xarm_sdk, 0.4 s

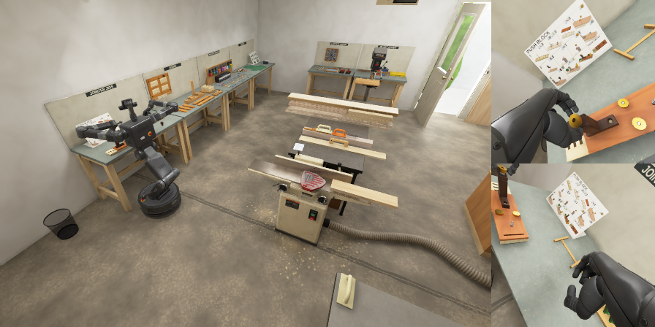R 340 -432 1066, 0 1 -100, 88 48 0, 6, tips 18 32 106, 18 62 108, 6 43 74, -10 40 66, -22 39 59. L 369 53 1023, 0 -1 -100, -100 2 0, 29, tips 15 -24 125, 24 -69 125, 6 -68 125, -10 -41 66, -21 -40 58. Base. Camera -1992 1375 2289, 37 -72 -59, -89 -45 -1
right.set_servo_cartesian([340.2, -432.4, 1066.0, 179.9, -0.4, 118.4])
right.set_gripper_position(55)
right.move_thumb(17.6, 31.8, 106.2)
right.move_index(18.3, 62.5, 107.8)
right.move_middle(6.4, 43.3, 74.1)
right.move_ring(-9.7, 40.3, 66.0)
right.move_little(-21.6, 38.9, 59.4)
left.set_servo_cartesian([369.3, 53.4, 1023.2, 179.8, -0.5, -91.4])
left.set_gripper_position(260)
left.move_thumb(15.1, -24.4, 124.5)
left.move_index(24.1, -69.2, 125.0)
left.move_middle(5.9, -68.4, 125.3)
left.move_ring(-9.9, -40.6, 65.6)
left.move_little(-21.4, -39.5, 58.4)
base.move(0.0, 0.0, 0.0)

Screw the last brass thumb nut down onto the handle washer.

right.set_servo_cartesian([340.5, -433.1, 1065.4, 179.9, -0.4, 118.5])
right.set_gripper_position(54)
right.move_thumb(17.6, 30.9, 106.3)
right.move_index(18.3, 62.4, 107.8)
right.move_middle(6.4, 43.4, 74.3)
right.move_ring(-9.8, 40.4, 65.7)
right.move_little(-21.5, 39.0, 59.5)
left.set_servo_cartesian([370.5, 53.3, 1023.0, 180.0, 0.1, -74.3])
left.set_gripper_position(172)
left.move_thumb(15.1, -27.7, 124.7)
left.move_index(24.1, -62.7, 126.0)
left.move_middle(5.9, -63.2, 125.1)
left.move_ring(-9.9, -40.7, 65.8)
left.move_little(-20.8, -39.1, 59.3)
